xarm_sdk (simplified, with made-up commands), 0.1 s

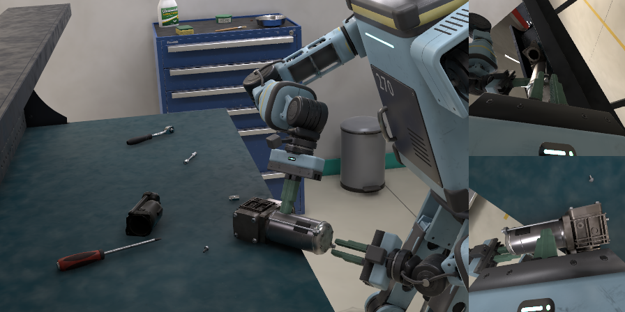R 372 83 85, 32 31 -90, 72 -69 2, 0. L 269 133 1, 71 -70 2, 49 48 -73, 14. Base. Camera 655 1385 697, -13 -93 -34, -99 15 -5
right.set_servo_cartesian([371.9, 82.5, 85.5, 179.0, -26.1, 46.6])
right.set_gripper_position(0)
left.set_servo_cartesian([268.8, 133.2, 0.7, -88.6, 43.0, -133.5])
left.set_gripper_position(105)
base.move(0.0, 0.0, 0.0)

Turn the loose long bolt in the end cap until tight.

right.set_servo_cartesian([372.0, 82.6, 74.5, 179.1, -25.4, 46.5])
left.set_servo_cartesian([269.3, 133.2, 1.7, -88.7, 21.8, -134.1])
base.move(0.0, -0.1, 0.0)
